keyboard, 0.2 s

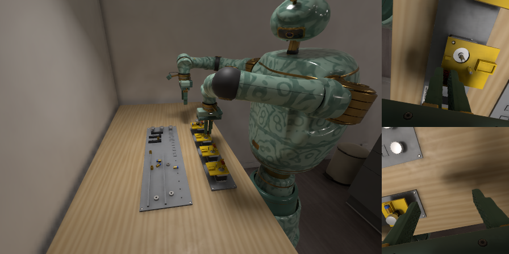R -33 349 1003, 1 100 0, -17 0 99, 78. L 91 432 774, 0 100 0, -99 0 -17, 9. Base. Camera 495, 1 47 88, 100 -1 0

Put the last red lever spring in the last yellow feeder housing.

L> z15
